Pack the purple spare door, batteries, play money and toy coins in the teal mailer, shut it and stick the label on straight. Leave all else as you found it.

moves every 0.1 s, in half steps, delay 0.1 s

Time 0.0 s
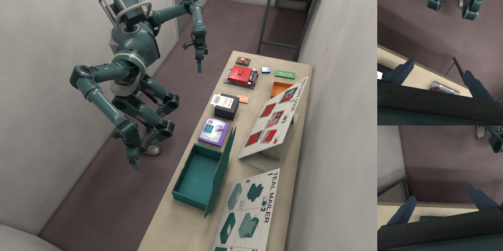C554 R434732375500600500512500599110e384658428 L505730526500600500512500599110e496676601

hold
L498500499
L494502498496496505500
L486502492490490510500
L475504486484482518500e502506517
L464502478478474526500e501504521
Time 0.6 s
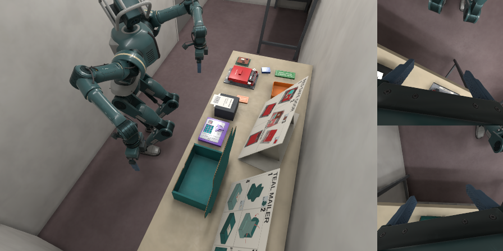C554 R434732375500600500512500599110e384658428 L504730525497600497509503600110e497677602

L458496473473466532500e502508527
L451488468470458543500e503516540
L448476463467450553500e503520542
L449462459467442563500e501522548
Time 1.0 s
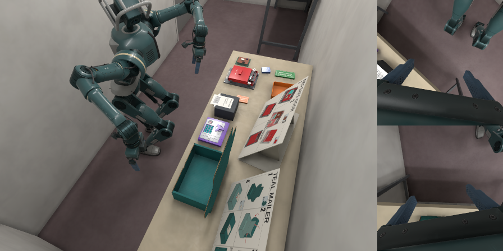C554 R434733375500600500512500599110e384658428 L495729520478595477483520596110e497678607

L454446458467432573500e499524554
L467430460470426583500e497528558
L487416465472422594500e493530562
L513408472476420605500e490532563
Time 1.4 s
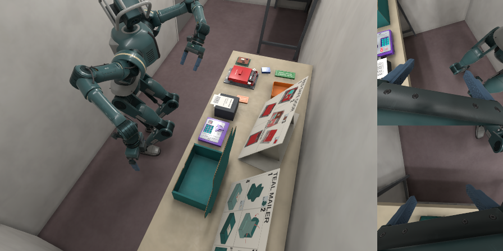C554 R434732375500600500512500599110e384658428 L486719511456568441431517571110e497683618

L539406485479418614500e486532565
L567412501481418624500e481530568
L592428517484420631500e477534570
L613452536484422634500e474532563
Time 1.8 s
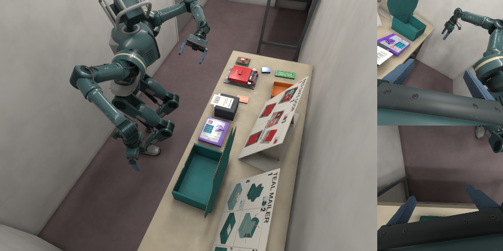C554 R434732375500600500512500599110e384658428 L493700507466522409413456522110e494688631

L623480553485424636500
L624512571485426636500
L614544584484430634500
L599570595484432631500
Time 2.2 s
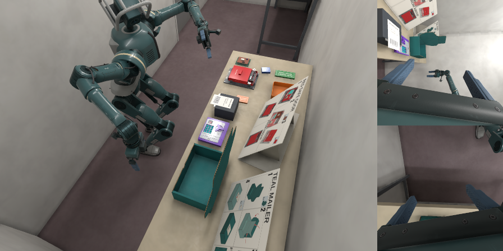C554 R434732375500600500512500599110e384658428 L517695517512500401484401498110e488694644

L577590601486434625500
L551602601489438614500
L525610599490440606500
L504608594492444594500
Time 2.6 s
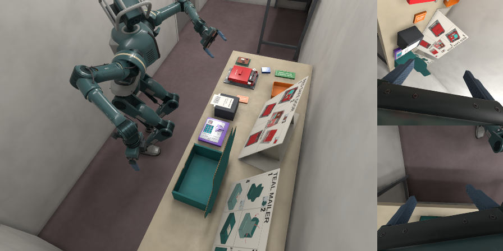C554 R434732375500600500512500599110e384658428 L533712538550521416564426520110e480699655

L488600586494450584500
L476586575497456573500
L470574563498464562500
L469560551501470548500
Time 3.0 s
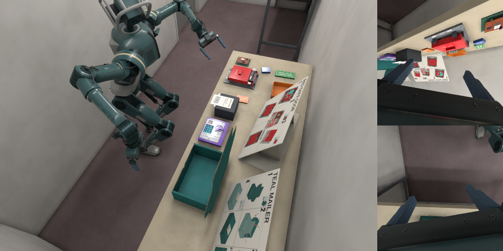C554 R434732375500600500512500599110e384658428 L532733556556551435582476551110e473702662

L474542538501478536500
L480526523502486524500
L489514512502492511500
hold
